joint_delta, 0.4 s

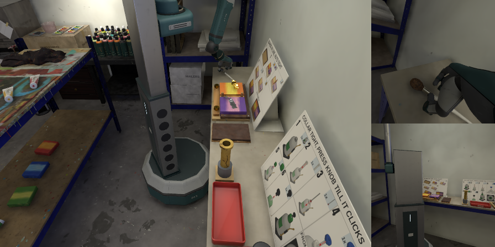R joints -6 84 117 -59 13, 426 62 15, 2 14 -99, 100 -8 1, 13, tips 17 27 106, 18 67 108, 6 44 74. Torso joints 898. Base. Camera -360 -1125 735, 29 72 -64, 91 -42 -6

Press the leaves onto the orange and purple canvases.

R525399611491500501t500500500i500500500m500500500 B500500500
